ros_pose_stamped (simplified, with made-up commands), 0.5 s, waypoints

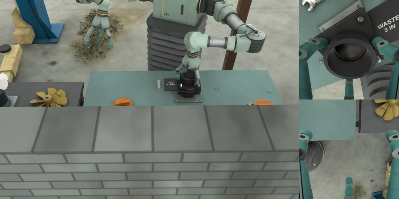R 431 -323 1073, 33 -9 -94, -9 -99 6, 142, tips 0 -82 147, 71 41 147, -71 41 147. L 411 217 982, 0 1 -100, 41 -91 -1, 94, tips 0 57 147, 47 -26 147, -47 -27 147. Base. Camera 1504 475 1979, -62 -28 -73, -41 91 -1
right_pose: {position: {x: 0.4312, y: -0.3227, z: 1.0733}, orientation: {x: 0.984, y: -0.037, z: 0.168, w: 0.037}}
right_gripper: {position: 0.1421}
right_thumb: {thumb_x: 0.0000, thumb_y: -0.0818, thumb_z: 0.1467}
right_index: {index_x: 0.0707, index_y: 0.0408, index_z: 0.1467}
right_middle: {middle_x: -0.0707, middle_y: 0.0408, middle_z: 0.1467}
left_pose: {position: {x: 0.4109, y: 0.2169, z: 0.9821}, orientation: {x: -0.977, y: -0.212, z: -0.001, w: 0.003}}
left_gripper: {position: 0.0937}
left_thumb: {thumb_x: 0.0000, thumb_y: 0.0574, thumb_z: 0.1468}
left_index: {index_x: 0.0467, index_y: -0.0263, index_z: 0.1470}
left_middle: {middle_x: -0.0465, middle_y: -0.0266, middle_z: 0.1467}
base: {forward: 0.0000, left: 0.0000, turn_left: 0.000}

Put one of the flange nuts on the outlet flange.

right_pose: {position: {x: 0.4313, y: -0.3226, z: 1.0732}, orientation: {x: 0.984, y: -0.037, z: 0.168, w: 0.037}}
left_pose: {position: {x: 0.4117, y: 0.2173, z: 0.9970}, orientation: {x: -0.977, y: -0.212, z: -0.001, w: 0.003}}
left_gripper: {position: 0.1002}
left_thumb: {thumb_x: 0.0000, thumb_y: 0.0576, thumb_z: 0.1468}
left_index: {index_x: 0.0510, index_y: -0.0288, index_z: 0.1469}
left_middle: {middle_x: -0.0500, middle_y: -0.0290, middle_z: 0.1466}
